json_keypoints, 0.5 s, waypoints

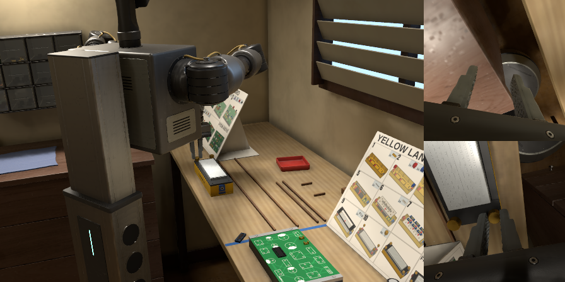R 372 61 840, 0 0 -100, -81 58 0, 16. L 369 303 880, 0 0 -100, 21 -98 0, 47. Base. Camera -785 -954 1415, 74 60 -32, 61 -79 -6
{"right": {"points": [371.7, 61.0, 959.7, 386.7, 50.4, 839.8, 357.1, 71.6, 839.7]}, "left": {"points": [369.4, 303.1, 1000.5, 376.3, 270.5, 880.4, 362.5, 336.0, 880.6]}, "base": [0.0, 0.0, 0.000]}

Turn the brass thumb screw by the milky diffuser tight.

{"right": {"points": [371.6, 60.9, 959.9, 392.4, 45.8, 839.9, 351.0, 76.2, 839.8]}, "left": {"points": [369.3, 303.4, 1000.0, 376.3, 270.9, 880.0, 362.4, 336.3, 880.1]}, "base": [0.1, 0.0, 0.001]}
